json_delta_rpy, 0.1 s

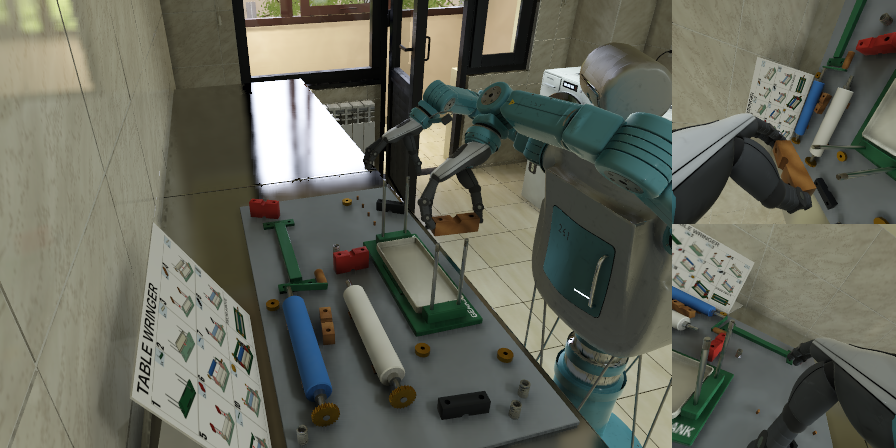R 446 -372 181, 17 22 -96, 97 -20 12, 96, tips 15 -21 118, 21 115 119, 5 115 120. L 486 51 265, 4 49 -87, -100 7 0, 78, tips 15 -3 124, 21 -96 126, 4 -96 125. Base. Camera 885 757 713, -21 -84 -50, -97 25 -2

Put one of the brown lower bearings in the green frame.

{"left": {"position": {"x": -1.3, "y": -0.1, "z": -7.8}, "rotation": {"roll": 0.0, "pitch": 0.1, "yaw": 0.5}, "grip": 0.65}}
